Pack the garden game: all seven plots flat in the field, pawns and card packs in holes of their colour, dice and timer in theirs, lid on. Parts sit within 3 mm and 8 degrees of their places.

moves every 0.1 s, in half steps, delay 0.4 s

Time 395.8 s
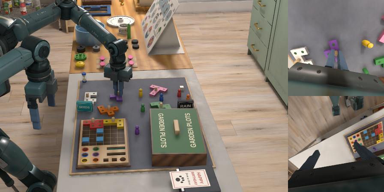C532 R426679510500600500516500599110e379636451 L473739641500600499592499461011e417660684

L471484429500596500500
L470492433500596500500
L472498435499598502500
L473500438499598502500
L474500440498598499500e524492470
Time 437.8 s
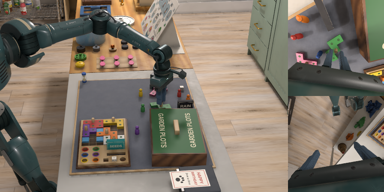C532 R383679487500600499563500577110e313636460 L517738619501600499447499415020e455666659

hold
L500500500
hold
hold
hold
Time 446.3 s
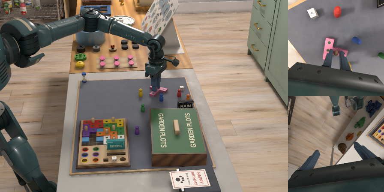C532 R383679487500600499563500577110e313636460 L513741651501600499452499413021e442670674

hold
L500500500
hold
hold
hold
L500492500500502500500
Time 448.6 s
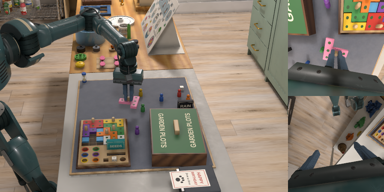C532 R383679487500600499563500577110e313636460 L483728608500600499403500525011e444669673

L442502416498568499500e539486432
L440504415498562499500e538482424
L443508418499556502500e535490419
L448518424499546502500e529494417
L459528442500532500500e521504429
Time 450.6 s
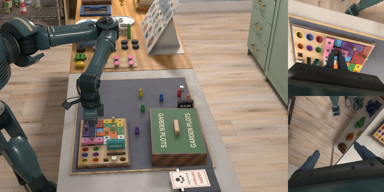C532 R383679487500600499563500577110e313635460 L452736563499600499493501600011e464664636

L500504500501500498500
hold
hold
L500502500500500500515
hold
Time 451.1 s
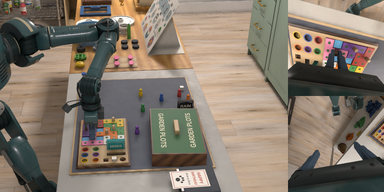C532 R383679487500600499563500577110e313635460 L452739563499600499493501600011e465665635

hold
hold
L500496500
L500480500
L505462504500498500500
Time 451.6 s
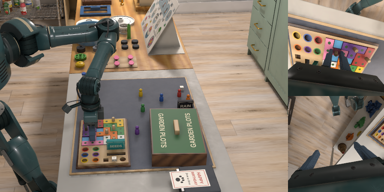C532 R383679487500600499563500577110e313635460 L452739563500600499493501600026e465665635

L528448519501496498500
L551442538502492494500
L572456553500490492500
L586476561500488492500
L591492565502486492500
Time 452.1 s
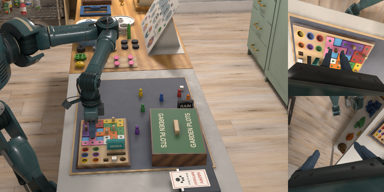C532 R383679487500600500563500577110e313635460 L455732564500600500491500600026e464663638

L591498565503486490500
L589500564503486490500
L592500568503484489500
L591500565503484489500
L591500565503484489500e488500519
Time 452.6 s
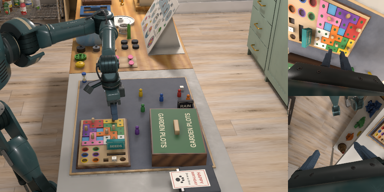C532 R383679487500600500563500577110e313635460 L474725579507600501481501598026e459663651

L592500568504482487500e489496516
L591498567504482487500
L591498567503484489500
L589500564505484491500
L591500565505484489500
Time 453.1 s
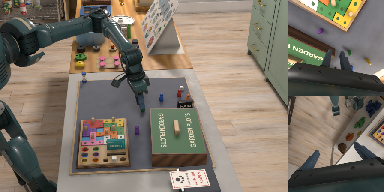C532 R383679487500600500563500577110e313635460 L501726599517598506465501594026e454664660

L589500564505486489500
L591500567505488491500
L589502564505488491500
L586512561504490493500
L578522555504492495500
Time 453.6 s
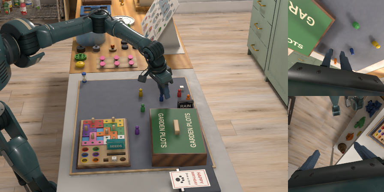C532 R383679487500600499563500577110e313636460 L526725617525596513452501587026e455665658

L548532533501494496500
L520534510501498496500e508508480
L504524499
hold
hold
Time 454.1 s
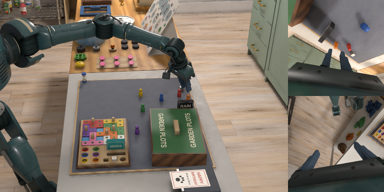C532 R383679487500600499563500577110e313636460 L545729632528594518444501583026e460666650

hold
L501508498
L501520498498500499500
L501528498
L500530500
L500528500
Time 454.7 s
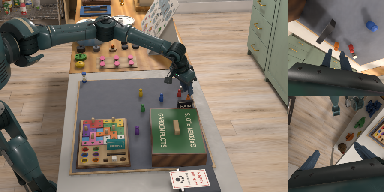C532 R383679487500600499563500577110e313635460 L547733632529594519444501583026e461668647

L500522500
hold
L500502500
L500500500
hold
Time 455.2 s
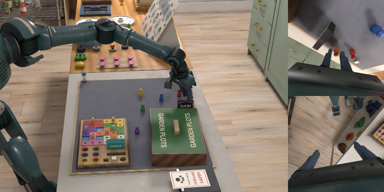C532 R383679487500600499563500577110e313635460 L547740632529594518444502583026e461671646

L500500500500500500485
hold
hold
hold
L500498500
L500482500
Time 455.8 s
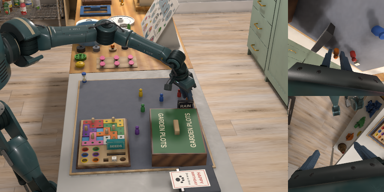C532 R383679487500600499563500577110e313635460 L547741632529594518444502583017e461671646

L497462497500500500494
L484438483
L469428465
L450440445
L434462428
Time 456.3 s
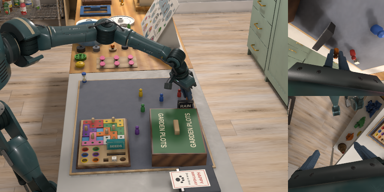C532 R383679487500600499563500577110e313635460 L546737632529594518444502583016e461669647

L428484420
L426494419e497490503
L426500419e502490494
L427500417e507492485
L427502417e512494474
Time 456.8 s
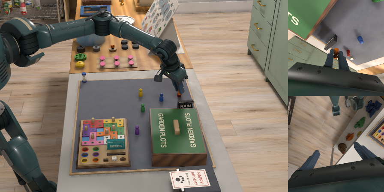C532 R383679487500600500563500577110e313635460 L532724617530594518444502583016e458664654

L426502419e514492469
L426500419
L426500419
L425502417
L425502417
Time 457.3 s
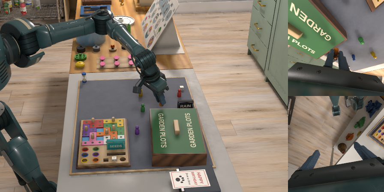C532 R383679487500600499563500577110e313636460 L512724595529594518444501583016e460662649

L426500419
L426500419e513488429
L426500419e510486424
L427500417
L427500417
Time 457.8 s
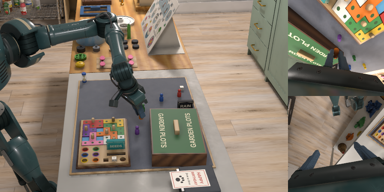C532 R383679487500600499563500577110e313636460 L492724572529594518444501583016e464660636

L424502419
L426504419
L429512422
L434530428
L447544440
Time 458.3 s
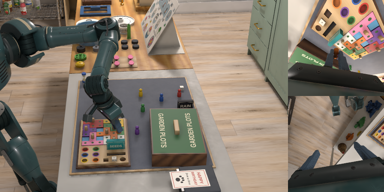C532 R383679487500600499563500577110e313635460 L472724550529594519444501583016e466659614

L469548464e488518457
L489540488
L498524499
hold
hold
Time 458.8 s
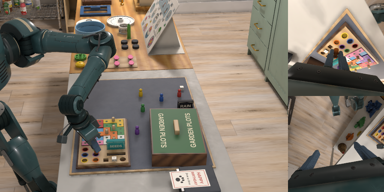C532 R383679487500600499563500577110e313636460 L457732533529594519444501583016e462663593

hold
L502502501
L502506499501500502500
L502510499
L500510500
L500512500
L500512500
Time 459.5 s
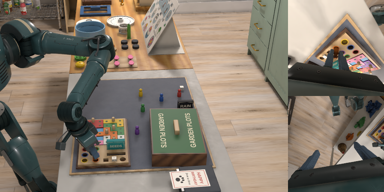C532 R383679487500600499563500577110e313636460 L457735533529594518444501583016e462664593

hold
L500502500
hold
hold
L500500500500500500510
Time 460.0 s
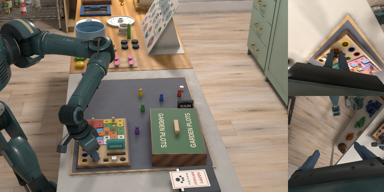C532 R383679487500600499563500577110e313636460 L457739533527594519444500583016e462666592

hold
hold
hold
L499490502
L501472502
L511454514
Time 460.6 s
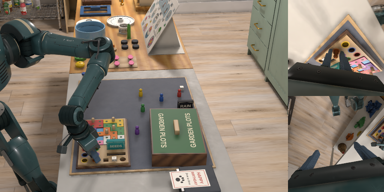C532 R383679487500600499563500577110e313636460 L457739533527594519444500583026e462666592

L527442535
L545448559498500501500
L558466578
L563484584499500504500
L564494586499500504500
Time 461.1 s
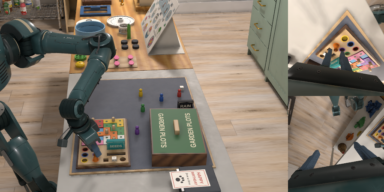C532 R383679487500600500563500577110e313636460 L460730537528594519444500583026e463661598

L564500586499500504500
L566500587
L566500587499500504500e488500588
L564500586497500503500
L563500588497500503500
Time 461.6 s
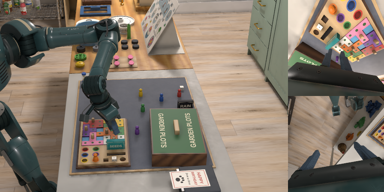C532 R383679487500600500563500577110e313636460 L476725559525595516444500583026e466660624

L562500585
L564500584499500504500
L566500587497500503500
L565500589497500503500
L565500589
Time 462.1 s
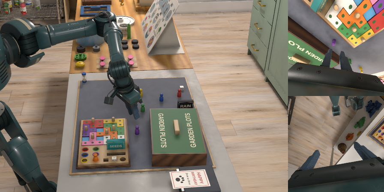C532 R383679487500600500563500577110e313636460 L492725580522596514444501583026e462661643

L564500586499500504500
L564500584497500503500
L564500586497500503500
L564500586e494494507
L564502586499500502500e500494500
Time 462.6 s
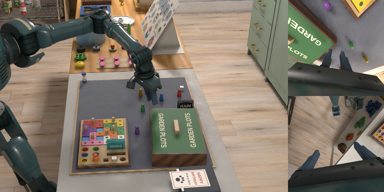C532 R383679487500600500563500577110e313636460 L511725606519598512444501583026e455665659

L566502587499500502500
L563510584499500502500
L562516579
L545526559500500500500
L524534530
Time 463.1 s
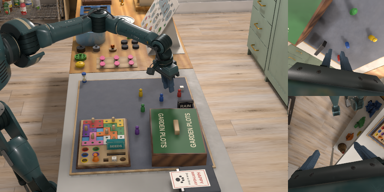C532 R383679487500600499563500577110e313635460 L529725630516598509444501583026e454665660

L508530509
L502516501
hold
hold
hold
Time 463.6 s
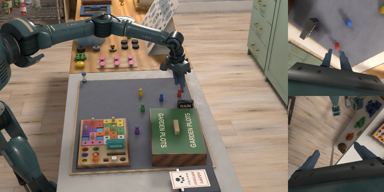C532 R383679487500600499563500577110e313635460 L539732643515598509444501583026e457668655

L496510501
L496520501499500502500
L498530501
L500532500
L498530499
L498522499
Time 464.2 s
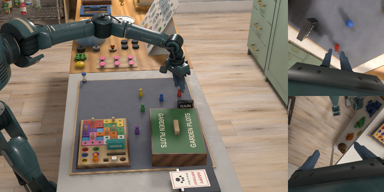C532 R383679487500600500563500577110e313635460 L538734643515598509444501583026e457668655

L500512500
hold
hold
hold
L500500500500500500485
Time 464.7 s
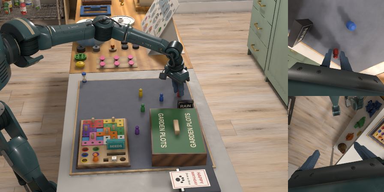C532 R383679487500600499563500577110e313635460 L538741643515599509444501583026e458670654

hold
hold
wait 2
L500500500500500500494
L500488500
L499470498500498500500
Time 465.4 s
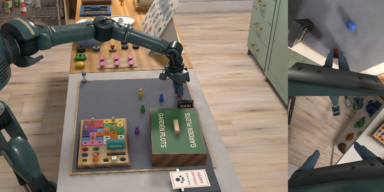C532 R383679487500600499563500577110e313635460 L538742643515599509444501583016e458671653

L486454485500492500500
L463442462500486500500
L443450441500480500500
L430468427500476500500
L424488421499472502500
L420498418499470502500
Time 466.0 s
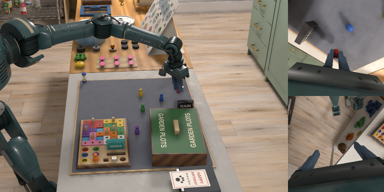C532 R383679487500600499563500577110e313635460 L534733639514598509440501580016e456667658

Re500502500 L421500416499468502500e501492498
L420500418499466502500e508490488
L420500418499464502500e512494481
L420502418500462500500e516496474
L420502418500460500500e518492468
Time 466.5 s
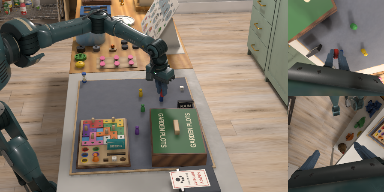C532 R383679487500600499563500577110e313636460 L514728618512599513421501562016e453666662

L420502418498460501500
L420500418498460501500
L421500416499462502500
L421500416500462500500
L420500418500462500500e522486434
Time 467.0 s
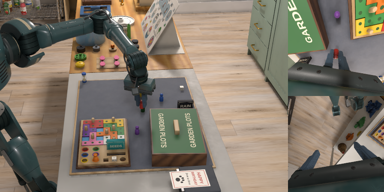C532 R383679487500600499563500577110e313636460 L495728598507599516406501534016e456664657

L422500418500464500500
L424500419500466500500
L422502418499468502500
L421502416498470501500
L424508419498474499500
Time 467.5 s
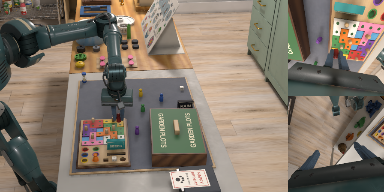C532 R383679487500600499563500577110e313636460 L473728575500599517400500500016e462662642

L426516421500478500500
L443526439500484500500e498506430
L470536468
L492530491498496501500
L500516500
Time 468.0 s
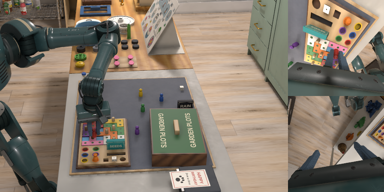C532 R383679487500600499563500577110e313636460 L453730553496599516404500473016e466662620

hold
hold
L501504502
L501506504501500498500
L499510504
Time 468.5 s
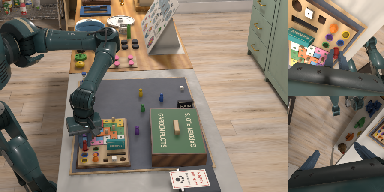C532 R383679487500600499563500577110e313636460 L447736547494599515406499467016e466665610

L500512500
L500514500
L500512500
L500508500
hold
hold
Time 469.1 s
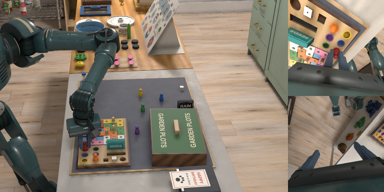C532 R383679487500600499563500577110e313636460 L447738547495599516406500467016e466665610

L500500500500500500510
hold
hold
hold
L500490500
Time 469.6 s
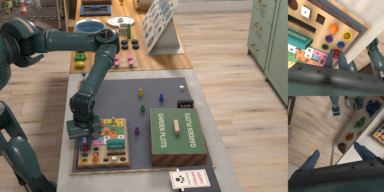C532 R383679487500600499563500577110e313636460 L447740548495599516406500467016e466666610

L500472500
L507452506
L515438519
L532444541498500499500
L549466565496500499500
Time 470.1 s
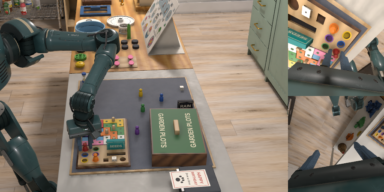C532 R383679487500600500563500577110e313636460 L447737547495599516406500467026e466665610

L562488579496500499500
L565496582496500499500e488498597
L566500585494500498500
L564500584494500498500
L564502584494500498500
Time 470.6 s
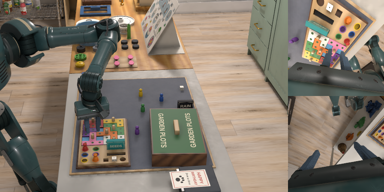C532 R383679487500600500563500577110e313636460 L457726561496599513406500467026e465661628

L567502583492500498500
L567500583493500496500
L566500585495500496500
L564502584494500498500
L565502582494500498500
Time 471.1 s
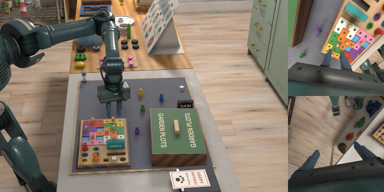C532 R383679487500600500563500577110e313636460 L475726583497600506406499467026e458664653

L563508582
L560518577497500497500
L545528558
L522534530498500499500
L507528506
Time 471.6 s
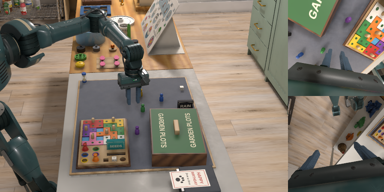C532 R383679487500600500563500577110e313636460 L491726604499600501406499467026e451667665

L501514498
L500504500
hold
hold
L498510499
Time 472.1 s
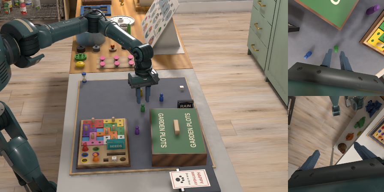C532 R383679487500600500563500577110e313636460 L499733614500600499405500467026e448669669

L498520501501500498500
L499530502
L499532502
L500528500
L500522500e503496497
L500512500e503496497
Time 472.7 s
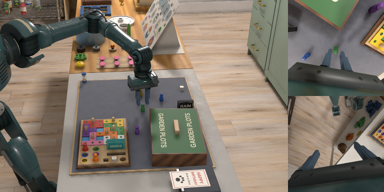C532 R383679487500600499563500577110e313636460 L498737614501600499406500467026e448669669

Le502498501
hold
hold
L500500500500500500485
hold
